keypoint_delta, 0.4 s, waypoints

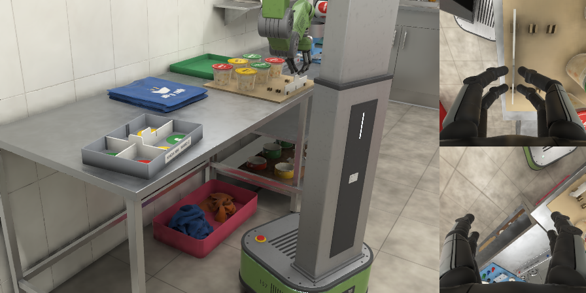R 625 401 2161, 0 100 0, -98 0 -22, 126, tips 18 -74 147, 18 74 147, -18 74 147, -18 -74 147. L 353 513 2001, 0 100 0, -82 0 57, 15, tips 18 16 147, 18 -15 146, -18 -15 147, -18 15 147. Base. Camera 610, 1 40 91, 100 -2 0

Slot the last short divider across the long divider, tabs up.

R499500500501500500501500500i500500500m500500500 L499529499501501501501501501i500500500m500500500r500500500 B500500500
